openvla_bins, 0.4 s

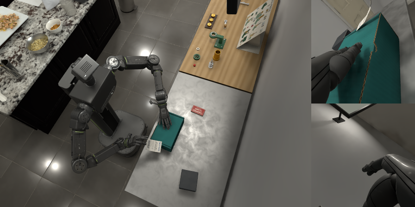R -60 242 1376, 99 15 -7, 2 -54 -84, 81, tips 14 -24 97, 20 87 105, 5 89 106, -8 34 55, -18 32 50. L 60 124 1573, 13 57 81, -16 -80 58, 25, tips 47 -87 63, 23 -121 81, -5 -128 85, -15 -121 82, -33 -104 71. Base. Camera 1549, -9 -43 -90

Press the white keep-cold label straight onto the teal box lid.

129 129 128 129 128 127 255 129 136 132 128 128 128 128 128 128 128 128 128 128 128 128 117 117 116 128 128 128 70 128 128 128 128 128 128 132 127 127 128 128 128 128 128 128 128 128 128
